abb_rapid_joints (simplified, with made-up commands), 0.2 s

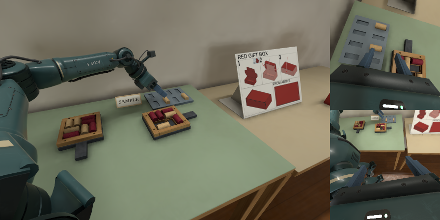R joints 31 89 34 116 -36 95 -15, 249 -283 1215, 35 70 -62, 92 -37 10, 110. L joints 106 70 -107 81 -65 50 -30, 587 404 942, 56 -36 -74, -54 -84 0, 58. Torso joints 301. Base. Head 34 34. Camera 102 50 1248, 68 47 -56, 57 -82 0
T_ROB_R: MoveAbsJ [31.3,88.7,34.1,116.0,-36.2,94.7,-15.3], v10, fine, tool0;
T_ROB_R: g_MoveTo 110.0;
T_ROB_L: MoveAbsJ [105.5,70.1,-107.3,81.3,-64.8,50.0,-29.8], v10, fine, tool0;
T_ROB_L: g_MoveTo 58.0;
Set_torso [301.2];
Set_base [0.0,0.0,0.0];
Set_head [34.4,34.0];

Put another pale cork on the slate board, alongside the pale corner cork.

T_ROB_R: MoveAbsJ [31.3,88.7,34.2,116.0,-36.2,94.7,-15.3], v10, fine, tool0;
T_ROB_L: MoveAbsJ [101.5,65.5,-105.8,71.8,-60.2,50.6,-37.0], v200, fine, tool0;
Set_base [0.2,-0.1,0.0];
